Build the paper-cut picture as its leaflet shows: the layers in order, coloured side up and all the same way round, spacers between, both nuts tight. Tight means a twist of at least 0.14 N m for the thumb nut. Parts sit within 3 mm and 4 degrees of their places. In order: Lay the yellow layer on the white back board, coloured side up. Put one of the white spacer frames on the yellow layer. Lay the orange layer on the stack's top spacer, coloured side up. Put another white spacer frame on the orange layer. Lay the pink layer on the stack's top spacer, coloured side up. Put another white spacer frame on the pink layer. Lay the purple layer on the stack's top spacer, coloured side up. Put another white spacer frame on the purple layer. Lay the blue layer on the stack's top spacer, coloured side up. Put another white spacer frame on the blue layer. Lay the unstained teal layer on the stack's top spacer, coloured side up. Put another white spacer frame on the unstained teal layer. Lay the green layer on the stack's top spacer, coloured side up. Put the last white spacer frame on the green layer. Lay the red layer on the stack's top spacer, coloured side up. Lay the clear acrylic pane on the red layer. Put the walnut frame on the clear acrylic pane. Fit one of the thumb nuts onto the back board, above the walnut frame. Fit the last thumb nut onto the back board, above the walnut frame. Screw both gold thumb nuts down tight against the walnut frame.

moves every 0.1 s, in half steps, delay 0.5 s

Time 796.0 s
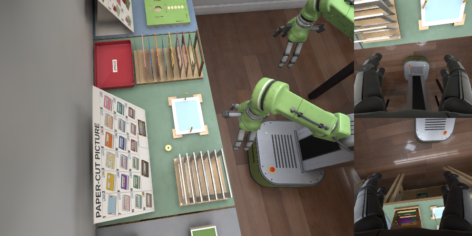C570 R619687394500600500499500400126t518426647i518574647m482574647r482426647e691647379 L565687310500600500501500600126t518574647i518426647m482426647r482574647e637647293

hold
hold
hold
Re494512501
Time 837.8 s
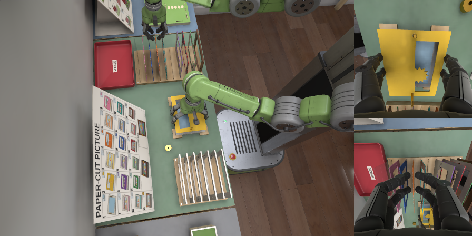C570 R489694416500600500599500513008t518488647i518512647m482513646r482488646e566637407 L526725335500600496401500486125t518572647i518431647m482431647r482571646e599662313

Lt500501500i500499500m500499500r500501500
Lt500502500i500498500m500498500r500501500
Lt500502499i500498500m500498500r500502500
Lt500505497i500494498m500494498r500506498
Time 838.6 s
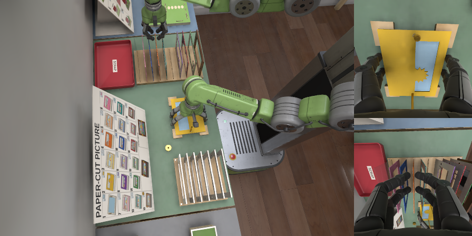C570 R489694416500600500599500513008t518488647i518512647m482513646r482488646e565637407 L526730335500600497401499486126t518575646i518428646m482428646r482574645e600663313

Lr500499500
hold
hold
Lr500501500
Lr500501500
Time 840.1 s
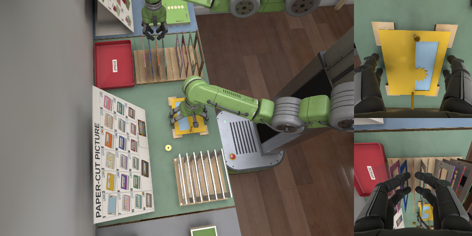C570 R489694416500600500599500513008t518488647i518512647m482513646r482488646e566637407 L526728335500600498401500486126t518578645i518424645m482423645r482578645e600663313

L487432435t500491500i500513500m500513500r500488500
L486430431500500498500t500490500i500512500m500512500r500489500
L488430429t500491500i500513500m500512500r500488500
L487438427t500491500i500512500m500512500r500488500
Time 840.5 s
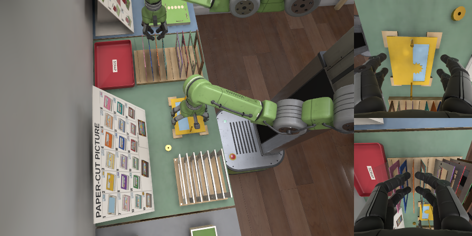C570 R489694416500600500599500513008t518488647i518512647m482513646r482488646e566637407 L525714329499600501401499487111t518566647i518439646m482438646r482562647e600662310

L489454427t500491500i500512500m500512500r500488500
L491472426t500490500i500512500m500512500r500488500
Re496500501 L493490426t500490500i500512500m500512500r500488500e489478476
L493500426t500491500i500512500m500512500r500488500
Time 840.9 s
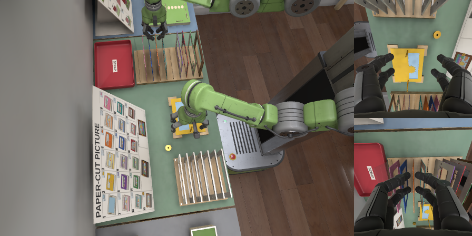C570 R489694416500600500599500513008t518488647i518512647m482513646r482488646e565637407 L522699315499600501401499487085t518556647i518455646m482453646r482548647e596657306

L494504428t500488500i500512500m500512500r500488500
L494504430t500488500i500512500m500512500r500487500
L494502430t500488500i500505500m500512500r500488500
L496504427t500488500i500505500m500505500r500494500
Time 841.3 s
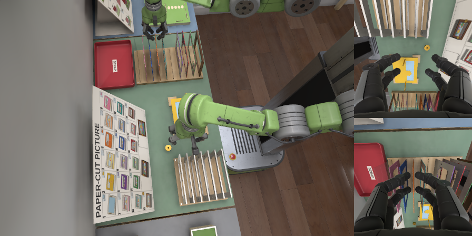C570 R489694416500600500599500513008t518488647i518512647m482513646r482488646e566637407 L519691302500600501401500487062t518546647i518467646m482465646r482535647e593653302

L494502432t500487500i500504500m500505500r500495500
L496502438i500501500m500501500r500498500
L497502456t500496498i500508497m500509497r500491497
L501500473t500498500i500501500m500501500r500499500
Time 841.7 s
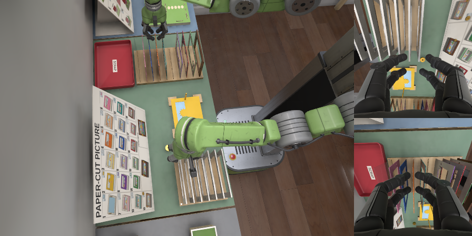C570 R489694416500600500599500513008t518488647i518512647m482513646r482488646e566637407 L517692284500600501401500487031t518530647i518483647m482481647r482519647e590651295

Lt500496499i500504499m500504499r500495498
L502498498t500490497i500511496m500510496r500489495
Lt500499501i500498501m500498501r500503501
Lt500501501r500506502
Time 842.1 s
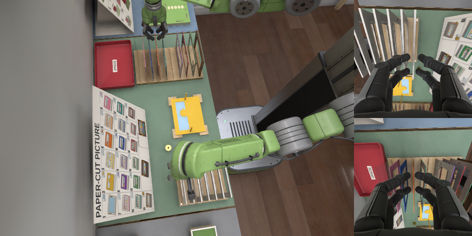C570 R489694416500600500599500513008t518488647i518512647m482513646r482488646e566637407 L516693270500600501401500487013t518516647i518486647m482486647r482513647e588649290

Lt500503502
L502504500i500497501
L502512502
L504522501
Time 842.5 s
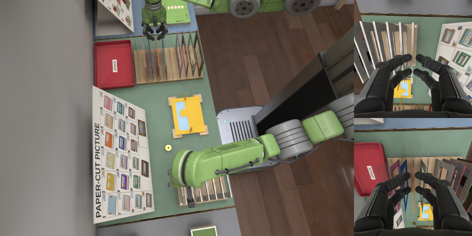C570 R489694416500600500599500513008t518488647i518512647m482513646r482488646e566637407 L516693268500600501401500487000t518509645i518494644m482493645r482506644e588649290

L504528501
L502524500
L502516500
L502508500
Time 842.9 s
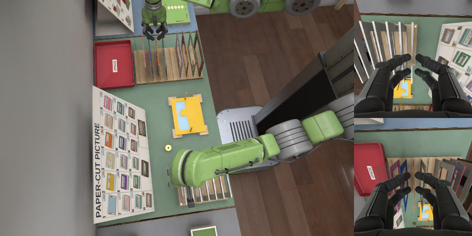C570 R489694416500600500599500513008t518488647i518512647m482513646r482488646e566637407 L516694268500600500401500487008t518512647i518488647m482488647r482512646e588650290

hold
hold
Lt500497500i500503500m500503500r500498500
Lt500495500i500505500m500505500r500496500
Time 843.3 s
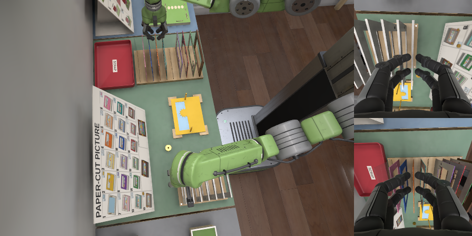C570 R489694416500600500599500513008t518488647i518512647m482513646r482488646e566637407 L516700268500600500401500487008t518512647i518488647m482488647r482512646e589651290

Lt500495500i500505500m500505500r500495500
Lt500495500i500505500m500506500r500495500
Lt500500499i500501500m500501500r500495500
Lt500488494i500518491m500518491r500484492
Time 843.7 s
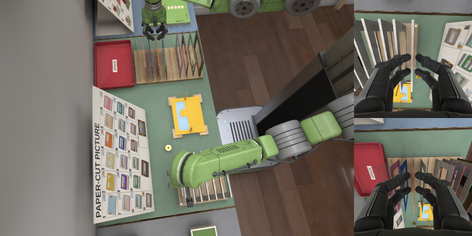C570 R489694416500600500599500513008t518488647i518512647m482513646r482488646e566637407 L516700268500600500401500487008t518512647i518488647m482488647r482512646e589652290

Lt500476485i500533478m500533477r500469479
Lt500468478i500543465m500543465r500459466
Lt500469479i500542467m500542467r500460468
Lt500470480r500461469
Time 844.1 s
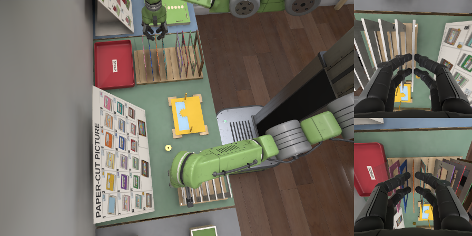C570 R489694416500600500599500513008t518488647i518512647m482513646r482488646e566637407 L516700268500600500401500487001t518508647i518491648m482491648r482509647e589652290

L504492501
L502486502
L501474504500500502500
L500464510499500504500
L498464529499500515500
L497472554498500523500
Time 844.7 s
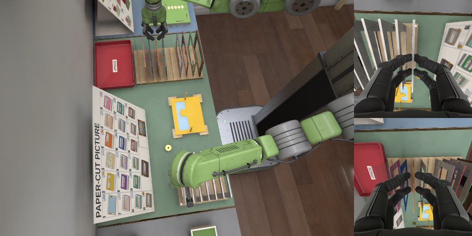C570 R489694416500600500599500513008t518488647i518512647m482513646r482488646e566637407 L516700268500600500401500487000t518506646i518493646m482493646r482506645e589651290

L494478571496500529500
L494480581494500532500
L496482591496500533500
L500480600497500535500
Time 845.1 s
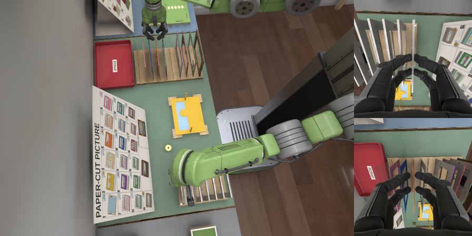C570 R489694416500600500599500513008t518488647i518512647m482513646r482488646e566637407 L515695270497600500401497487000t518506646i518493646m482493646r482506645e590651291

L503480606497500535500
L505480605497500535500
L509490598497500535500
L517500586497500535500
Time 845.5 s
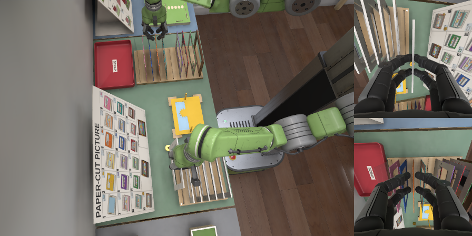C570 R489694416500600500599500513008t518488647i518512647m482513646r482488646e566637407 L513690285476597496404475488000t518506646i518493646m482493646r482506645e601658299

L530516567497502535500
L541528551497502537500
L547536543496500540500
L547540542496500540500
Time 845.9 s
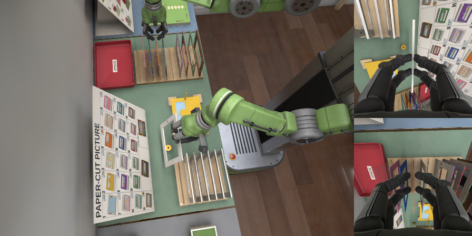C570 R489694416500600500599500513008t518488647i518512647m482513646r482488646e565637407 L512685308451587493414451489000t518506646i518493646m482493646r482506645e615664305

L547542542496500540500
L545540540495500538500
L544540538497502537500
L542540534497502535500
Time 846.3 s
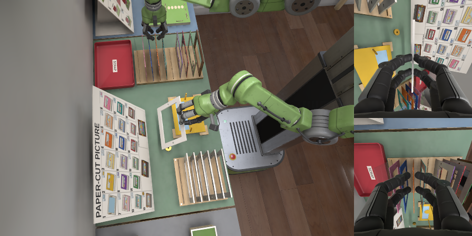C570 R489694416500600500599500513008t518488647i518512647m482513646r482488646e565637407 L517688321433574491427432491000t518506646i518493646m482493646r482506645e629667304

L543544530495500534500
L542544528496500533500
L542544524496502533500
L538542519496502531500
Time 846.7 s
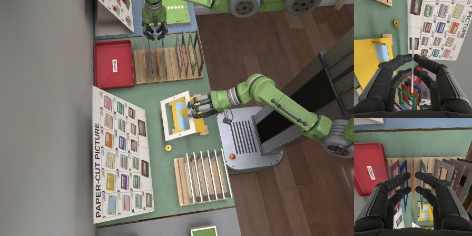C570 R489694416500600500599500513008t518488647i518512647m482513646r482488646e565637407 L527696331414549488452413494000t518506646i518493646m482493646r482506645e645668292

L529530513498500523500
L518516509501500514500
hold
L502502500
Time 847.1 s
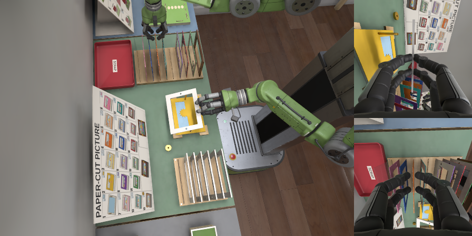C570 R489694416500600500599500513008t518488647i518512647m482513646r482488646e565637407 L536705338404525487475403497000t518506646i518493646m482493646r482506645e642668288

hold
hold
R504504499 L504502499
R504512499 L504506499
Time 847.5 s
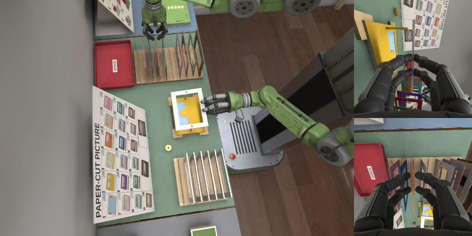C570 R489694416500600500599500513008t518488647i518512647m482513646r482488646e565637407 L541711341401511488489401499000t518506646i518493646m482493646r482506645e639669290

R502520500 L504512499
R502524500502500502500 L502516500499500496500
R502522500 L502518500500500492500
R502516500t500503500i500497500m500498500r500502500 L502518500502500489500
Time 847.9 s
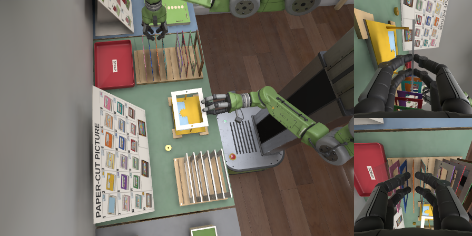C570 R489694416500600500599500513008t518488647i518512647m482513646r482488646e565637407 L541711341401511488489401499000t518506646i518493646m482493646r482506645e639669290

R502506500t500505500i500495500m500496500r500504500 L502522500503500485500
Rt500505500i500495500 L500522498502500481500
Rt500505500i500495500m500496500r500504500 L500518498502500481500
Rt500501500i500499500m500496501r500504501 L500514498503500483500t500478487i500534477m500534477r500469479
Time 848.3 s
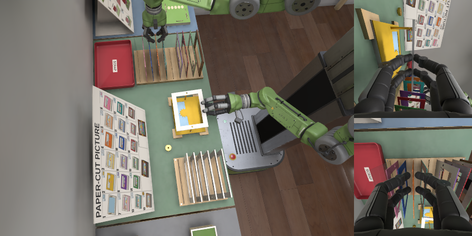C570 R489699416500600501599500513008t518488647i518512647m482513646r482488646e566639407 L541714341402514488487401499000t518506646i518493646m482493646r482506645e638669291

Rm500496500r500504500 Lt500492496i500513494m500513494r500488494
Rt500507497i500490496m500492497r500507497 L502502500t500501500i500499500m500500501r500500501
Rt500520489i500473484m500476485r500524485 Lt500501500m500499500r500501500
Rt500530481i500460471m500462472r500537472 Lt500501500i500499500m500499500r500501500
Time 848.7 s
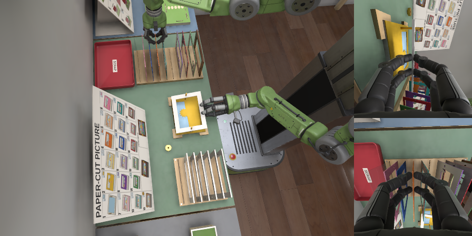C570 R489700416500600501599500513000t518492647i518508647m482509646r482491646e566639407 L541719341404524488476403497000t518506646i518493646m482493646r482506645e639669291

Rt500532478i500457466m500459467r500540467 Lt500502499i500499499m500499499r500501499
Rt500531479r500539469 Li500499499m500498499r500501499
Rm500460469 Li500499499r500501499
Ri500458467 Li500499500
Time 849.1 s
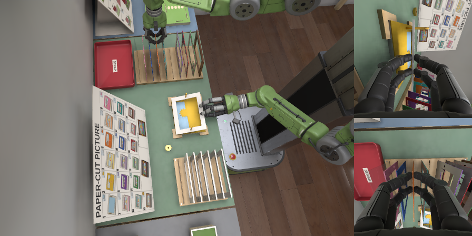C570 R489700416500600501599500513000t518494647i518507647m482507646r482494646e566639407 L541721341405530488471404496002t518508646i518491647m482491647r482508646e639669291

hold
Lt500501501i500499501r500501501
Lm500499500r500502501
Lt500502501r500502501
Li500499500m500499501
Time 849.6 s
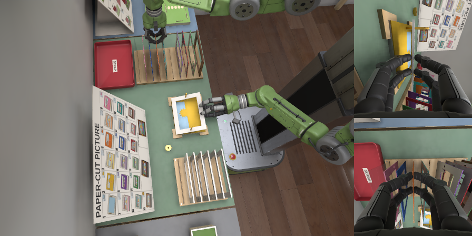C570 R489700416500600501599500513000t518495646i518506646m482506646r482495645e566639407 L540721341405530488471404496005t518510645i518489646m482489646r482510645e639669291

hold
R502492498 L504498499
R504482497498502500500 L506500499
R503472495 L508500500
R505460485e497478495 L510500500e500502500
R507450464 L515500501e501506494
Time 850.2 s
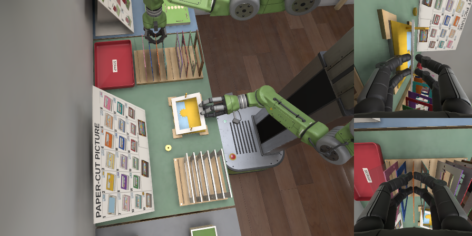C570 R489700416500600501599500513000t518495646i518506646m482506646r482495645e566639407 L540721341405530488471404496008t518512646i518488647m482488647r482512646e639669291

R509444443500500498500 L518498500t500505500i500495500m500495499r500506500
R510444429 L520494500t500511500i500489500m500489499r500511500
R512446420 L518492500t500516500i500484500m500484500r500516500
R514456416 L514492497498500502500t500517500i500482500m500482500r500518500
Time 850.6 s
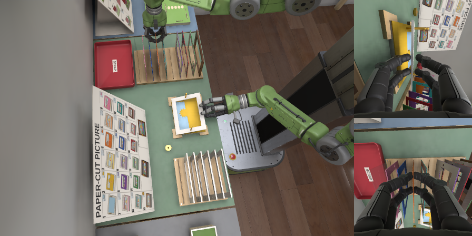C570 R489696416499600500599501513000t518495646i518506646m482506646r482495645e566637406 L541721341405530488471404496009t518512646i518487647m482488647r482512646e639669290

R512464410 L512490489499500506500t500517500i500482500m500481500r500519500
R514474405 L517484482498500511500t500517500i500482500m500481500r500519500
R518482407 L520478478499498515500t500518500i500481500m500481500r500519500
R526488415 L518474478497498517500t500518500i500481500m500481500r500519500
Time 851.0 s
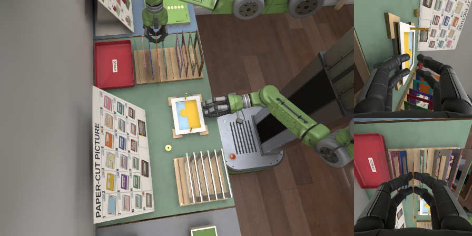C570 R490686405500600500599500513000t518495646i518506646m482506646r482495645e567634402 L545720341405530488471404496018t518517646i518483646m482484646r482517646e640670288

R542492434 L513472481497500515500t500518500i500481500m500482500r500518500
R563496459 L508470488498500513500t500516500i500482500m500482500r500518500
R582496480 L504466491498500513500t500517500i500482500m500482500r500518500
R595498493 L503464493498500513500t500514498i500482496m500482496r500518496
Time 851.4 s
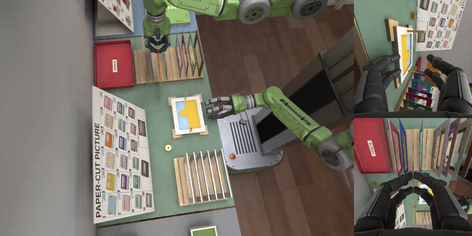C570 R493679386500600500599500513000t518495646i518506646m482506645r482495645e568632395 L547718339404526488474403497061t518539647i518462647m482462647r482538646e640669285

R598500499 L502464498498500513500t500515495i500485494m500485494r500515494
R590500500 L498468500498500511500t500511495r500510495
R571500500 L492472510500498508500t500508496
R547502501 L484476522499498506500t500503498
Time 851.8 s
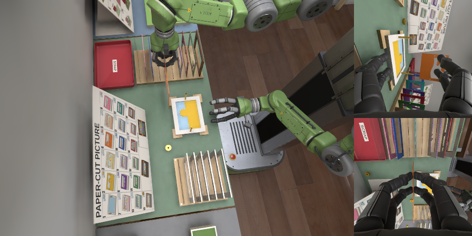C570 R503677371500600500599500513000t518495646i518506646m482506645r482495645e578634390 L550711335402515487485401498113t518565647i518435647m482435647r482564647e642668280

R524502499500500498500 L480480531499500504500t500500499
L478482535t500499500
R502500502 L481482536500500502500
L481482536501500504500
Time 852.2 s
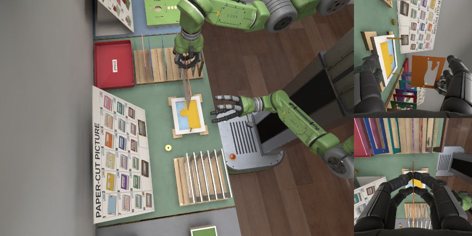C570 R523676371499600500599501513000t518495646i518506646m482506645r482495645e595638393 L550704334401507487493400499126t518582642i518418642m482418642r482582642e642667280

L482484534
L481482536498500502500
L481482536498500502500
L480482535
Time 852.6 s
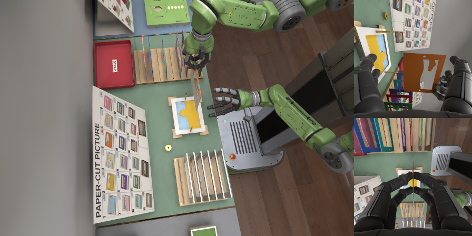C570 R527677370499600500599501512000t518495646i518506646m482506645r482495645e597638394 L546700340401504487496400500126t518583641i518417641m482417641r482583641e640669285

L484484530500502502500
L490490520
L498494511500500502500
hold
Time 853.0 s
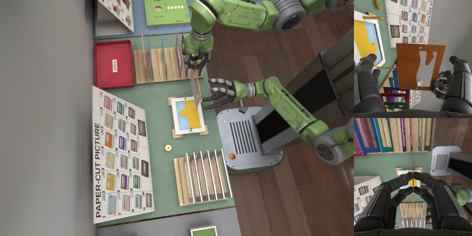C570 R527677370500600500599500512000t518495646i518506646m482506645r482495645e597638394 L541696347401502486498400500126t518583641i518417641m482417641r482583641e637670291

hold
Rt500530479i500458468m500460468
hold
L498498498
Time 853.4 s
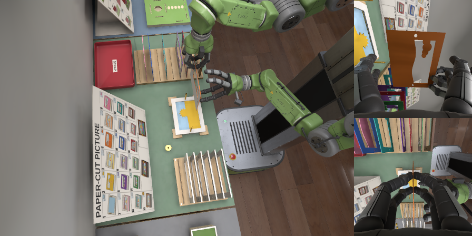C570 R527677371500600500599500512000t518495646i518506646m482506645r482495645e597638394 L537693354401501487499400500126t518583641i518417641m482417641r482583641e634671297

L491498498498502500500
L481498496498502498500t500496503i500504503m500504503r500496503
L472496493498502498500t500496502i500505503m500505503r500494503
L470496494498502500500t500499501i500501501m500501501r500499501
L477498496t500499501i500504502m500504502r500496502
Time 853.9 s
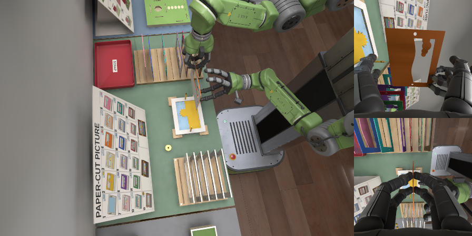C570 R527677371500600500599500512000t518495646i518506646m482506645r482495645e597638394 L537693354401500487500400500126t518583641i518417641m482417641r482583641e634671297

L487500498t500493503i500513505m500513505r500487505
Lt500499500i500502501m500502501r500498501
L502500498t500501500i500497499m500497499r500503499
Lt500501500i500501500m500501500r500499500
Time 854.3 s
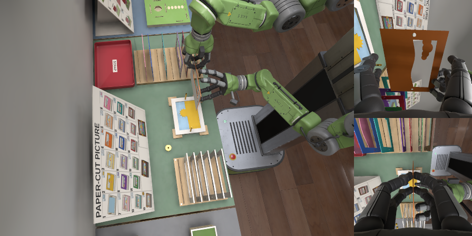C570 R527677371500600500599500512000t518495646i518506646m482506645r482495645e597638394 L532693353401501488499400502126t518580643i518421644m482420643r482579644e634671298

Lt500493503i500499500m500498500r500501500
Lt500487503i500499500m500499500r500501500
Lt500492503i500507503m500507503r500493503
Lt500489503i500518506m500518506r500482506
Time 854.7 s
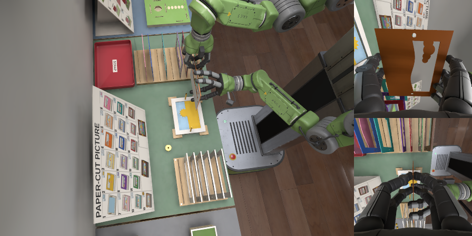C570 R527677371500600500599500512000t518495646i518506646m482506645r482495645e597638394 L529693353401500488500400502126t518578644i518424645m482424645r482576645e633671299

Lt500484504i500529507m500529507r500471507
Lt500479504i500529506m500528506r500471506
hold
hold
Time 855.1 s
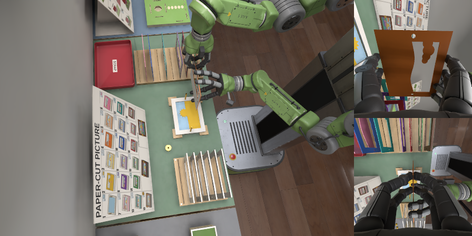C570 R527677371500600500599500512000t518495646i518506646m482506645r482495645e597638394 L529693353401500488500400502126t518570647i518425646m482424646r482575646e633671299

Rt500518490i500474485m500475485r500524486 Lt500481504
Rt500502499i500497499m500497499r500503499
Rt500499500i500501500m500501500r500499500
Rt500499500i500501500m500501500r500499500
Rt500499499i500501499m500501499r500499499 Lt500479504
Rt500498499i500501499m500502499r500499499
Rt500491500i500508500m500508500r500492500
Rt500486500i500514500m500514500r500484500
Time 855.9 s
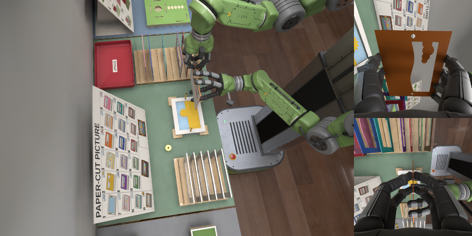C570 R527677371500600500599500512000t518493647i518508647m482508646r482492646e597638394 L529693353401500488499400502125t518570647i518428647m482429647r482570648e634671299

Rt500487501m500512501r500487501 L502498500
Rt500493500i500508500
hold
hold
Rm500501500
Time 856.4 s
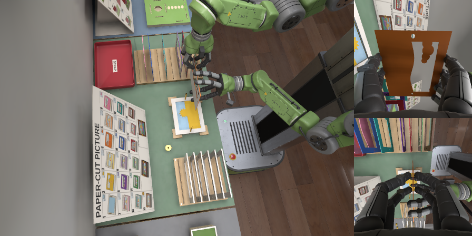C570 R527677371500600500599500512015t518484646i518515646m482515646r482485646e597638394 L529693353401500488500400502125t518569647i518428647m482429647r482570648e633671299

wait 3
R503498504
R502498510 Lm500526505r500473505
R499498525 L502498500500500498500
R497498544 L501498496501500494500
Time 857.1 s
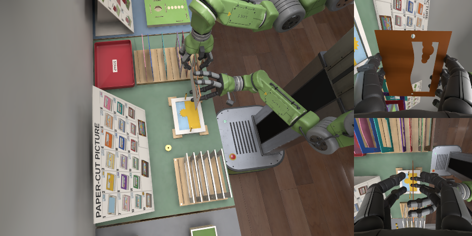C570 R527677371500600500599500512030t518477646i518523646m482523646r482477646e597638394 L529693353401500488500400502125t518569647i518428647m482429647r482570648e634671299

R491498557t500504500i500496500m500495500r500504500 L502500489503500485500
R484500560500498500500t500510500i500490500m500490500r500510500 L501498484503500475500
R471506557t500506498i500491497m500491497r500509497 L502496479504498469500
R453514550t500500501i500499500m500499500r500501500 L501498475505498464500
R438520547t500502501i500498501m500497501r500502501 L499498476507498462500
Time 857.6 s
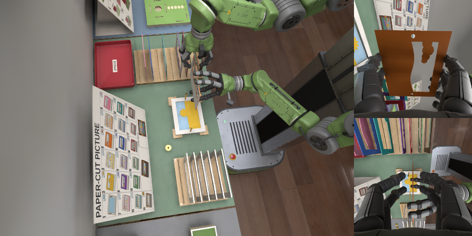C570 R527677373500600500599500512030t518477646i518523646m482523646r482477646e597637394 L529693353401501488499400502125t518569647i518428647m482429647r482570648e634671299

R427522545m500499502 L499498474507498462500
R425524544t500504500i500496501m500497501r500503501 L499498474507500462500
R425524544t500510496i500486495m500486495r500514495e435492511 L499498476505500464500e501498504
R425524544t500501500i500498500m500499500r500501500 L500498478505498464500
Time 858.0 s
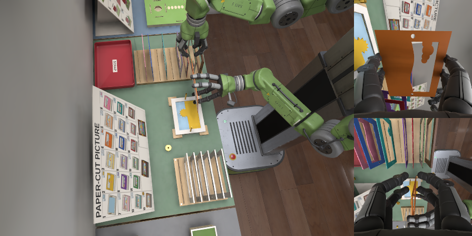C570 R523677385500600499599500513015t518485646i518516646m482515646r482485646e596637397 L529693349402517488482402500125t518569647i518428647m482429647r482570648e636670296

R425524544 L500502480505498462500
R427522543r500495502 L498506482505498462500
R429522541 L495510487505500462500
R432522538m500501500 L494514491505500464500
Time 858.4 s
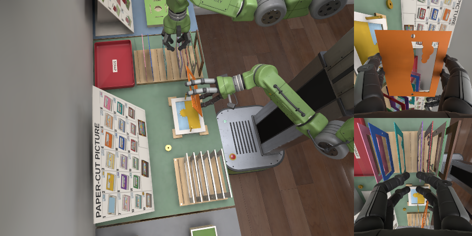C570 R506683396501600499599499513010t518487647i518513647m482513647r482487647e579636400 L529694343413548489453412495125t518569647i518428647m482429647r482570648e638669296

R434520538i500501500 L492516491505500462500
R445516531 L492518491505500462500
R463510520 L492518491505500462500
R481504508 L494516491505498462500
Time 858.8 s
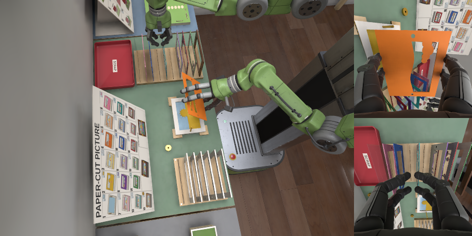C570 R490689406501600499599499513008t518488647i518511647m482512647r482488647e564633404 L529696339429569491431428491125t518569647i518428647m482429647r482570648e633669301

L494516491504498460500
L494518489505500462500
R504498497 L494522489505500462500t500479504i500527506m500525506
L495524493505500464500
